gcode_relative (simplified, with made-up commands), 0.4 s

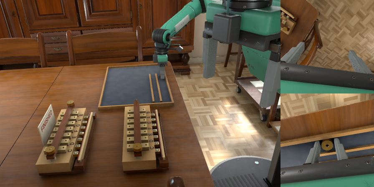R 402 -441 24, 0 0 -100, 15 99 0, 35. L 483 398 388, 0 0 -100, -33 94 0, 110. Base. Camera 685 733 576, -12 -87 -48, -98 17 -6

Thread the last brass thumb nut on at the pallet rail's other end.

T1 G91 G1 X-0.2 Y-0.1 Z-0.9 A0.0 B0.0 C0.0 S0.0
